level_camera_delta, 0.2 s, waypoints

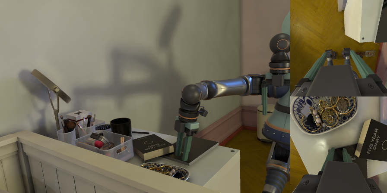R 97 407 849, -19 98 7, -51 -16 84, 27. L 429 271 821, 0 100 0, -76 0 65, 80. Camera 440, -2 21 98, 100 9 0

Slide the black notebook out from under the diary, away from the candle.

R498503498500499501473 L500500500
